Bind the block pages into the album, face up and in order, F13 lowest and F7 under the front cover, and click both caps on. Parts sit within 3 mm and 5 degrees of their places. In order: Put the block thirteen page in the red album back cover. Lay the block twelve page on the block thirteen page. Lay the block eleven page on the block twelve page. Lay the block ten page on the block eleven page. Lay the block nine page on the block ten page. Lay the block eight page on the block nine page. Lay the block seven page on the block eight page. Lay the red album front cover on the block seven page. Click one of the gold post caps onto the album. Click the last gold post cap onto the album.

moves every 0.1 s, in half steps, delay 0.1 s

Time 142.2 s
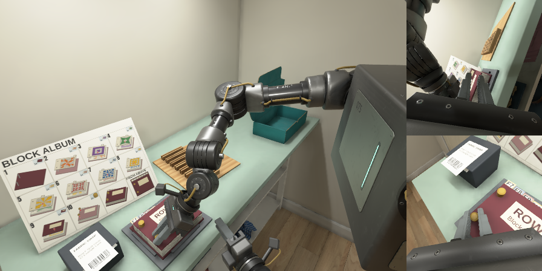C530 R463641350434572478469501595017e523567423 L508636360451495587511599511015e545634237

R501506502
R500502500
R500498500
hold
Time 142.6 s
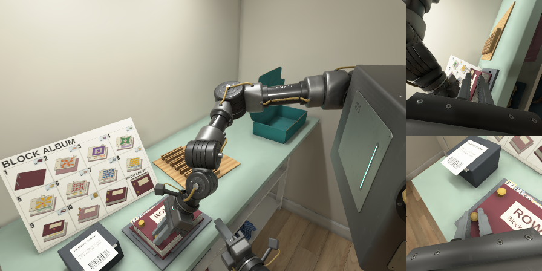C530 R463641350435573478469501595017e523567423 L508636360451495587511599511015e545634237

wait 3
R500498500500500500519
hold
hold
R503498500
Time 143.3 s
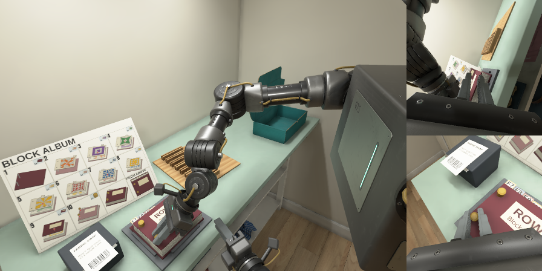C530 R462641350435573479469501595026e523566423 L508636360451495587511599511015e545634237

hold
hold
R501496502
R504488502
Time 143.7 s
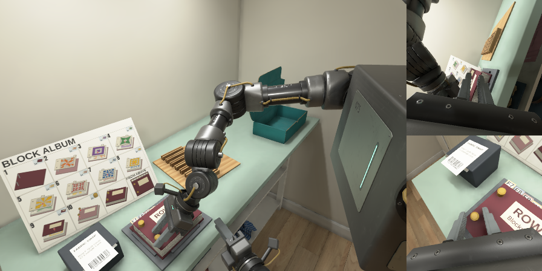C530 R463641350435573479469501595036e523566423 L508636360451495587511599511015e545634237

R511474504
R519460505
R526446507
R530434509
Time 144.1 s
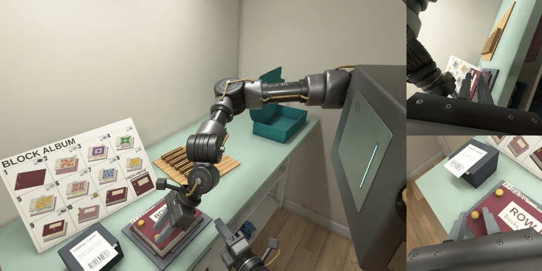C530 R466634351435573478469501595036e523561426 L508636360451495587511599511015e545634237

R533428512e498440514
R535420513
R538418513
R538420513
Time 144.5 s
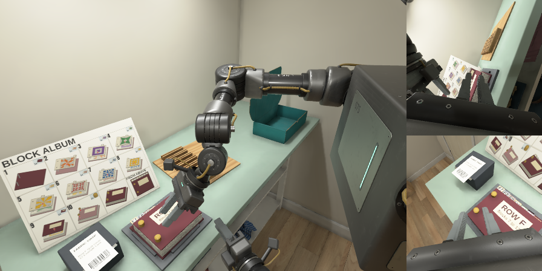C530 R472621353435573478469501595036e523551428 L508636360451495587511599511015e545634237

R531432511
R523452507
R512474503
hold
